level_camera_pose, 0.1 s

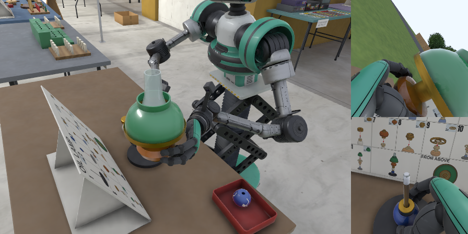R -77 563 689, 28 83 -48, -87 0 -50, 43, tips 14 14 125, 24 72 126, 6 73 125, -10 43 56, -22 42 51. L -19 374 459, -92 -5 -39, -39 -4 92, 80, tips 13 3 125, 23 -91 126, 5 -93 125, -8 -30 78, -22 -42 51. Base. Camera 618, 3 55 84, 100 -5 0
R481641422528583452413500450043t500500500i500500500m500500500r500500500l500500500 L495594365408495461461496592080t500500500i500500500m500500500r500500500l500500500 B500500500

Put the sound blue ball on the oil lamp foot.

R481641422528583452413500450046t500499500i500502500m500502500 L495593365408495461461496592065t506453497i499521499m501524497r500499502
